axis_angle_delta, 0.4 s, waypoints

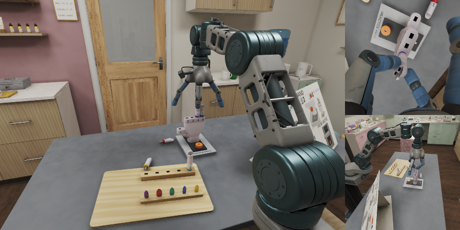R 689 3 1057, 0 0 -100, 93 -36 0, 13, tips 0 -16 157, 97 0 155, 0 15 157, -98 0 155. Base. Camera 35 297 1322, 88 -25 -41, -27 -96 0

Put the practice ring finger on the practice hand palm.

position: 0.0 0.0 -0.1; rotation: -0.49 -0.74 0.46 0.1; gripper: 1.8; thumb: 0.0 -0.3 0.0; index: 0.0 0.0 0.0; middle: 0.0 0.4 0.0; ring: -0.1 0.0 0.0
base: 0.0 0.0 0.0
